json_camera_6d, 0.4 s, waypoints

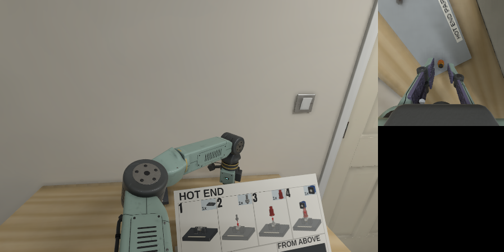R 157 294 713, 0 94 34, -42 31 -85, 30. Base. Camera 1372, 0 -94 -34
{"arm": {"position": [0.157, 0.294, 0.713], "rotation": [0.908, 0.138, -0.394, -0.418, 0.310, -0.854], "gripper": 0.030}, "base": [0.000, 0.000, 0.000]}

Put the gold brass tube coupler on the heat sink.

{"arm": {"position": [0.156, 0.304, 0.717], "rotation": [0.912, 0.136, -0.387, -0.410, 0.311, -0.857], "gripper": 0.000}, "base": [0.000, 0.000, 0.000]}
